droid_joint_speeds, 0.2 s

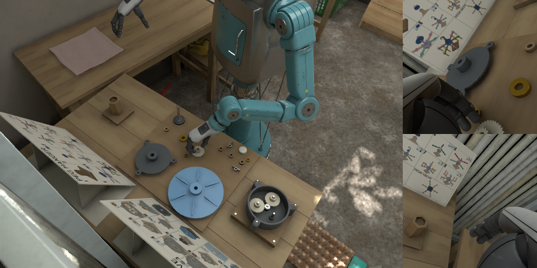R joints 123 44 -110 124 68 -72 84, 476 -159 311, 0 0 -100, 100 0 0, 96, tips 15 -12 123, 21 106 124, 4 106 125. L joints -2 29 -5 120 21 -68 13, 426 286 49, 4 -1 -100, -99 10 -4, 24, tips 15 -27 124, 22 -66 126, 4 -66 125. Torso joints 333. Camera 709 821 973, -28 -51 -81, -88 48 1

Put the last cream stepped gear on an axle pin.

[0.00, 0.00, 0.00, 0.00, 0.00, 0.00, 0.00, 0.00, 0.000, 0.000, 0.000, 0.000, 0.000, 0.000, 0.000, 0.000, 0.000, -0.03, -0.04, -0.04, -0.16, -0.05, 0.18, -0.04, 0.84, 0.001, -0.006, 0.000, 0.000, 0.016, 0.000, 0.000, 0.017, 0.000, 0.000]
